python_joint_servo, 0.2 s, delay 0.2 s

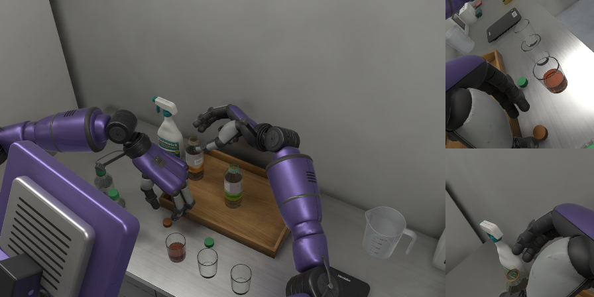R joints 76 15 -55 67 99 -55 28, 890 118 229, -38 75 -54, 89 46 2, 81, tips 26 28 217, 41 135 219, 11 135 219, -18 70 116, -38 68 105. L joints 84 42 -74 108 98 -68 -21, 653 118 90, 0 3 -100, -8 100 3, 54, tips 26 -42 217, 41 -121 220, 11 -122 219, -17 -71 116, -38 -68 104. Torso joints 435. Camera -193 -586 1491, 61 34 -72, 49 -87 0
right.servo_j([1.328, 0.265, -0.954, 1.173, 1.722, -0.964, 0.493])
right.gripper.move(0.081)
right.move_thumb(0.026, 0.028, 0.217)
right.move_index(0.041, 0.135, 0.219)
right.move_middle(0.011, 0.135, 0.219)
right.move_ring(-0.018, 0.070, 0.116)
right.move_little(-0.038, 0.068, 0.105)
left.servo_j([1.472, 0.725, -1.290, 1.891, 1.716, -1.186, -0.365])
left.gripper.move(0.054)
left.move_thumb(0.026, -0.042, 0.217)
left.move_index(0.041, -0.121, 0.220)
left.move_middle(0.011, -0.122, 0.219)
left.move_ring(-0.017, -0.071, 0.116)
left.move_little(-0.038, -0.068, 0.104)
torso.move(0.435)

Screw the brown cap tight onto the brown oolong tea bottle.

right.servo_j([1.350, 0.207, -0.963, 1.083, 1.731, -1.011, 0.427])
right.move_little(-0.037, 0.068, 0.105)
left.servo_j([1.417, 0.730, -1.286, 1.879, 1.724, -1.160, -0.459])
left.move_thumb(0.026, -0.041, 0.218)
left.move_index(0.041, -0.122, 0.220)
left.move_ring(-0.017, -0.070, 0.115)
left.move_little(-0.037, -0.069, 0.104)
